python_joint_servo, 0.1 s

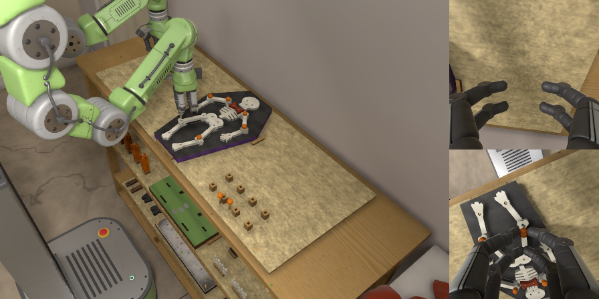R joints -15 -6 39 84 110 159 55, 461 -93 93, 0 0 -100, 33 94 0, 9, tips 19 -13 146, 18 12 146, -18 4 146, -18 -7 146. L joints -3 4 43 64 122 145 43, 541 177 101, 1 0 -100, -14 99 0, 50, tips 18 33 132, 18 -33 132, -18 -33 132, -18 33 132. Torso joints 793. Base. Camera -20 -911 893, 42 55 -72, 80 -60 2
right.servo_j([-0.268, -0.106, 0.679, 1.466, 1.925, 2.777, 0.963])
right.gripper.move(0.009)
right.move_thumb(0.019, -0.013, 0.146)
right.move_index(0.018, 0.012, 0.146)
right.move_middle(-0.018, 0.004, 0.146)
right.move_ring(-0.018, -0.007, 0.146)
left.servo_j([-0.045, 0.071, 0.758, 1.124, 2.135, 2.532, 0.745])
left.gripper.move(0.050)
left.move_thumb(0.018, 0.033, 0.132)
left.move_index(0.018, -0.033, 0.132)
left.move_middle(-0.018, -0.033, 0.132)
left.move_ring(-0.018, 0.033, 0.132)
torso.move(0.793)
base.move(0.000, 0.000, 0.000)

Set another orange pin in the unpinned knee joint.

right.servo_j([-0.264, -0.102, 0.669, 1.471, 1.934, 2.769, 0.967])
right.gripper.move(0.000)
right.move_thumb(0.019, 0.000, 0.141)
right.move_index(0.018, -0.006, 0.137)
right.move_middle(-0.018, -0.015, 0.136)
right.move_ring(-0.018, 0.012, 0.136)
left.move_thumb(0.018, 0.032, 0.132)
left.move_middle(-0.018, -0.033, 0.131)
